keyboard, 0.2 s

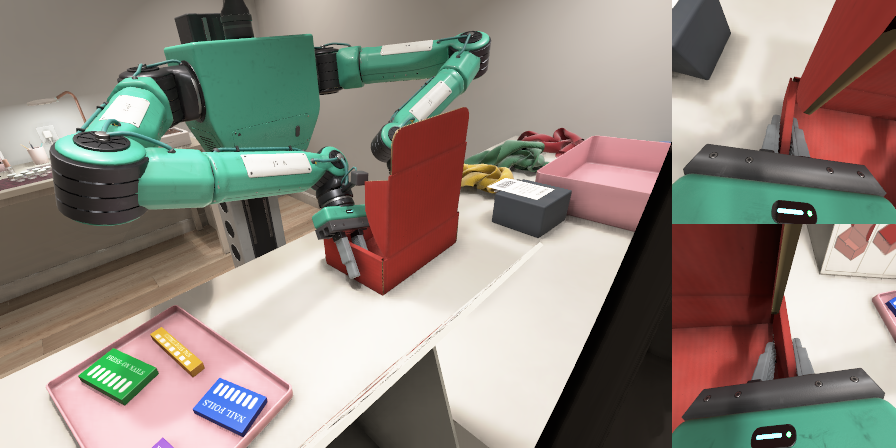R 11 371 522, 25 74 -63, -71 -30 -63, 26. L 190 370 673, 42 78 -47, -75 0 -66, 13. Base. Camera 1184, -4 46 89, 100 9 0

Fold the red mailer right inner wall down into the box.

R> r2 z35 L> z33
